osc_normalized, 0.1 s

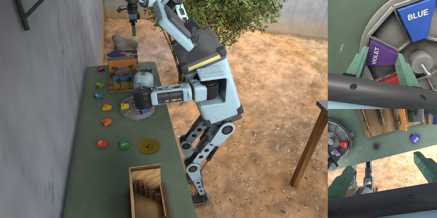R 406 -360 406, 0 0 -100, 0 -100 0, 110. L 351 -53 36, 0 -1 -100, 100 3 0, 49. Base. Camera 400 1376 1071, -8 -79 -61, -99 11 -1

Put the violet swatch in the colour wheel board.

[0.000, 0.000, 0.000, 0.000, 0.000, 0.000, -1.00, 0.000, 0.000, -0.002, 0.000, 0.000, 0.000, -0.12, 0.000, 0.000, 0.000]
